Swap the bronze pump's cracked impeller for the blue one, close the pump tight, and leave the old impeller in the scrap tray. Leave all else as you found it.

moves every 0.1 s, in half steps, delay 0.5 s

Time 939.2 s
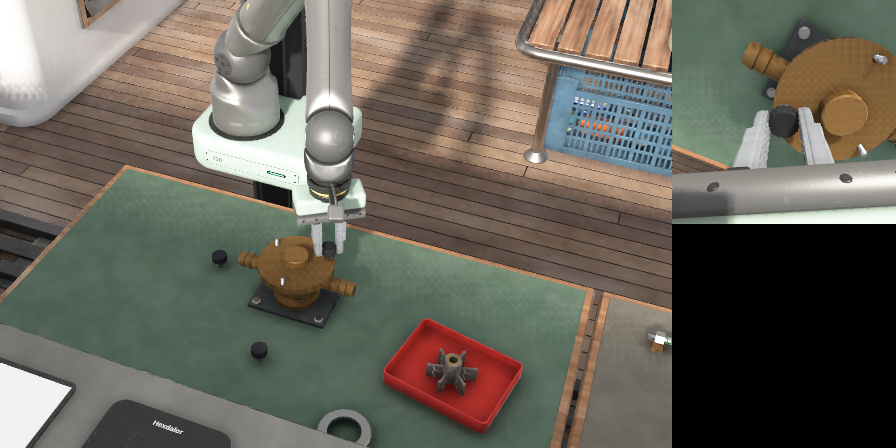C541 R498745510500600500402500479025e492650593

R500500500500398500500
R500498500500392500500
R500498500501392498500
R500500500501392498500
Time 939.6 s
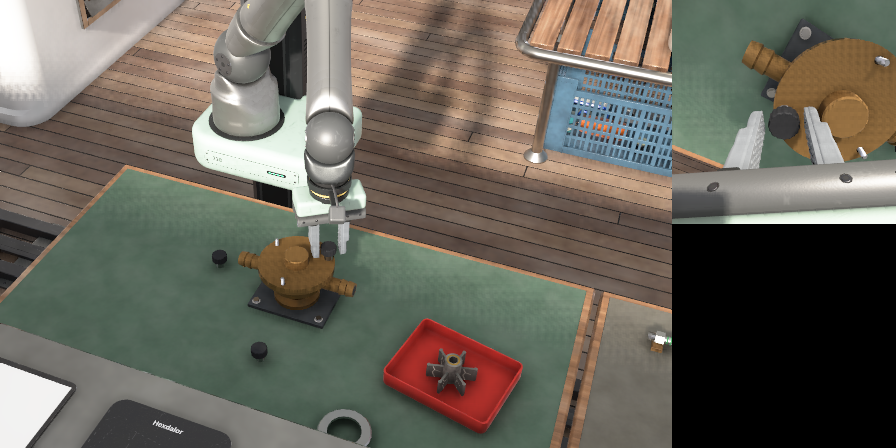C541 R498746510500600500404500472035e492650592

R500500500500392500500
R500500500500392500500
R500500500500392500500
R500500500500392500500
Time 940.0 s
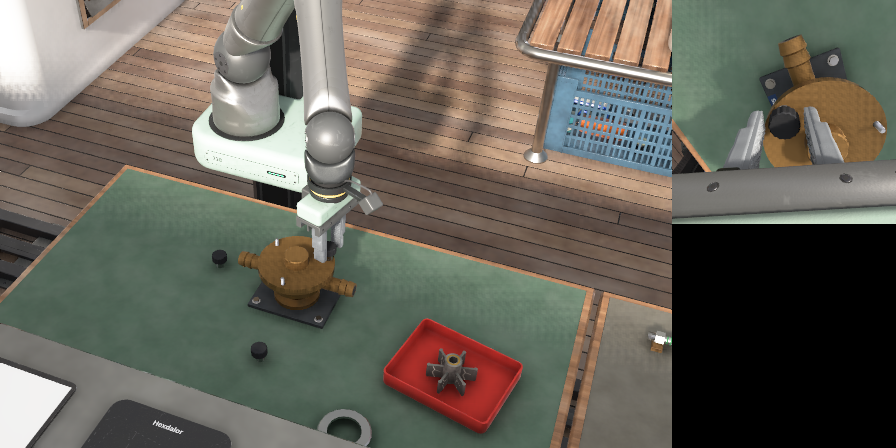C541 R498746510500600500449500414035e486648591

R500500500500392500500
R500500500500392500500
R500498500500392500500e483498494
R500500500500394500500
